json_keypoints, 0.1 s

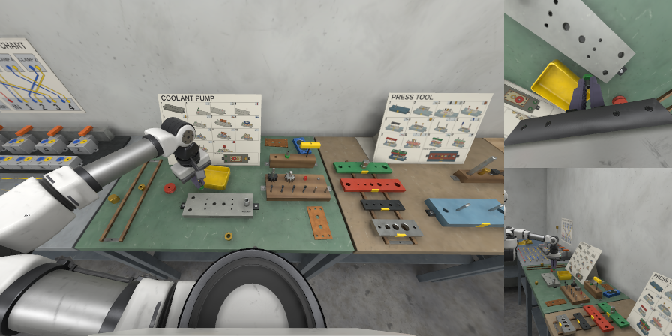R 604 188 88, 1 -1 -100, -75 66 -1, 9. Base. Head 0 49. Camera 248 0 576, 66 0 -75, 0 -100 0
{"arm": {"points": [603.3, 189.0, 207.9, 615.0, 178.8, 88.0, 593.4, 197.7, 87.8]}, "base": [0.0, 0.0, 0.000], "head": [0.001, 0.850]}

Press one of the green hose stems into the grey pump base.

{"arm": {"points": [587.1, 217.4, 194.1, 594.9, 210.6, 74.1, 579.2, 223.0, 74.1]}, "base": [-0.2, 0.0, 0.000]}
